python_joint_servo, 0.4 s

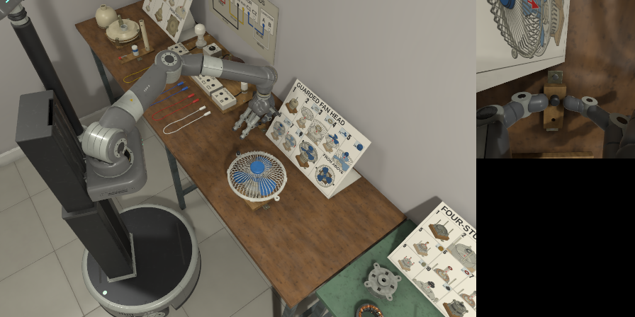R joints -53 83 -71 69 47 92 119, 689 233 21, -5 -2 -100, -93 -36 5, 21, tips 0 -23 158, 30 125 157, 0 21 160, -30 123 159. Torso joints 768. Base. Camera 291 -921 1388, 15 58 -80, 97 -25 0
arm.servo_j([-0.929, 1.444, -1.236, 1.209, 0.814, 1.613, 2.075])
arm.gripper.move(0.021)
arm.move_thumb(0.000, -0.023, 0.158)
arm.move_index(0.030, 0.125, 0.157)
arm.move_middle(0.000, 0.021, 0.160)
arm.move_ring(-0.030, 0.123, 0.159)
torso.move(0.768)
base.move(0.000, 0.000, 0.000)

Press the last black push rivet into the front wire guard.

arm.gripper.move(0.008)
arm.move_thumb(0.000, -0.017, 0.158)
arm.move_middle(0.000, 0.014, 0.160)
arm.move_ring(-0.030, 0.125, 0.157)
